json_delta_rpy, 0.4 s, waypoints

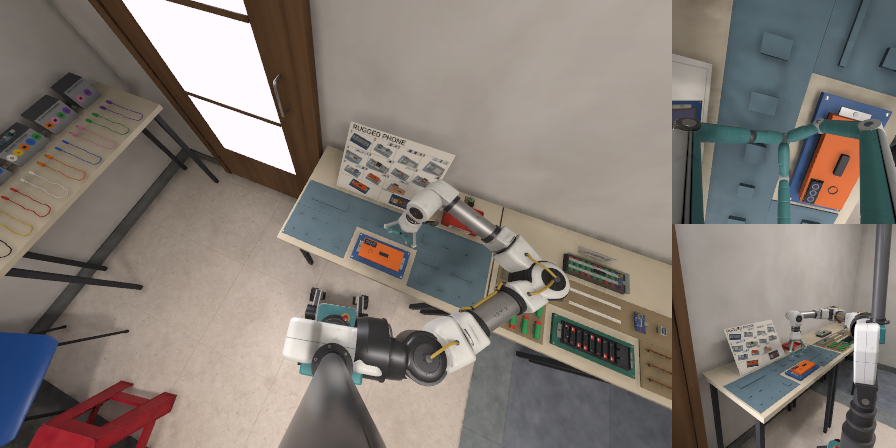R 460 -217 36, 1 -1 -100, -87 49 -1, 7, tips 0 -9 167, 9 5 167, -9 5 168. Base. Camera 122 -1 948, 36 6 -93, 15 -99 -1

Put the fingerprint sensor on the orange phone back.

{"arm": {"position": {"x": -73.4, "y": 95.4, "z": 1.9}, "rotation": {"roll": 0.3, "pitch": 0.4, "yaw": 0.0}, "grip": 0.00, "thumb": {"thumb_x": 0.0, "thumb_y": 1.8, "thumb_z": 0.0}, "index": {"index_x": -1.9, "index_y": -1.0, "index_z": -0.7}, "middle": {"middle_x": 2.0, "middle_y": -3.0, "middle_z": -2.0}}, "base": {"forward": 0.0, "left": -0.2, "turn_left": 0.0}}
